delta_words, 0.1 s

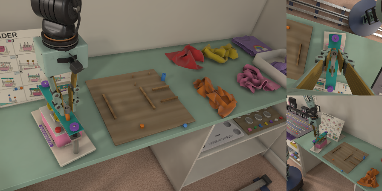R -170 569 553, -1 100 1, -82 0 -57, 24. Base. Camera 780, 10 66 75, 99 -14 0

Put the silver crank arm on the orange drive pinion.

R down 8 tipaway 0 close 24 B500500500
